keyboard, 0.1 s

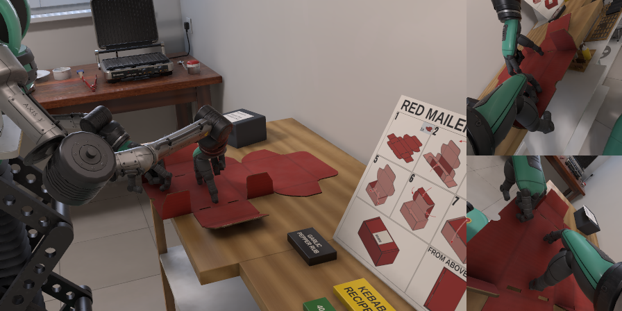R -98 528 1149, 7 100 4, -29 -2 96, 96, tips 15 -10 123, 24 103 125, 6 105 125, -10 40 66, -22 39 59. L -241 547 1183, 11 99 -3, -96 12 24, 29, tips 16 -16 107, 16 -77 108, 6 -44 74, -10 -40 66, -22 -39 60. Base. Camera 543, -3 36 93, 100 8 0

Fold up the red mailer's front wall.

R> x13 L> d5 r1 w1
